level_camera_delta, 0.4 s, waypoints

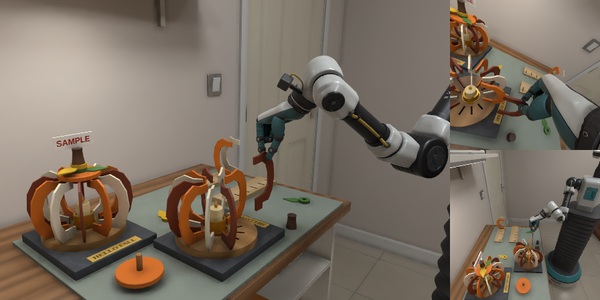R 99 224 822, -16 98 -8, -66 -4 75, 0, tips 15 37 124, 16 53 126, 6 44 65, -10 42 58, -22 41 53. Base. Camera 422, 0 25 97, 100 -1 0

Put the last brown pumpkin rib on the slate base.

R477504454501536500500t501507498i501494498m500500500r500499500l500500500 B500500500
